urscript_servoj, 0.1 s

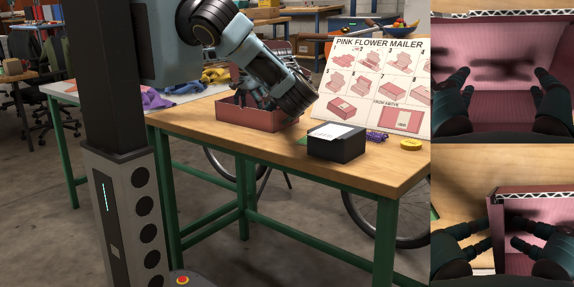R joints 35 27 -49 100 43 -102 -41, 447 -130 834, 1 0 -100, 0 100 0, 24, tips 19 -20 109, 19 20 109, -19 20 109, -19 -20 109. L joints 54 18 -70 92 50 -94 -25, 469 29 860, 12 0 -99, 0 100 0, 104, tips 19 60 131, 19 -60 131, -19 -60 131, -19 60 131. Torso joints 722. Base. Camera -612 -980 1282, 62 70 -35, 73 -68 -7
servoj([0.6035, 0.4771, -0.8540, 1.7371, 0.7531, -1.7747, -0.7234]) # right
rq_move(201) # right
set_thumb([0.019, -0.020, 0.109]) # right
set_index([0.019, 0.020, 0.109]) # right
set_middle([-0.019, 0.020, 0.109]) # right
set_ring([-0.019, -0.020, 0.109]) # right
servoj([0.9410, 0.3195, -1.2264, 1.6067, 0.8664, -1.6354, -0.4379]) # left
rq_move(17) # left
set_thumb([0.019, 0.060, 0.131]) # left
set_index([0.019, -0.060, 0.131]) # left
set_middle([-0.019, -0.060, 0.131]) # left
set_ring([-0.019, 0.060, 0.131]) # left
set_torso([0.722])
set_base([0.000, 0.000, 0.0000])

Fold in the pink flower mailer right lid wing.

servoj([0.6554, 0.5220, -0.8204, 1.8911, 0.8012, -1.8724, -0.6651]) # right
set_index([0.019, 0.020, 0.108]) # right
set_middle([-0.019, 0.020, 0.108]) # right
servoj([0.9413, 0.3195, -1.2264, 1.6075, 0.8664, -1.6362, -0.4373]) # left
rq_move(18) # left
set_middle([-0.019, -0.059, 0.131]) # left
set_ring([-0.019, 0.059, 0.132]) # left
set_base([0.000, 0.000, 0.0001])
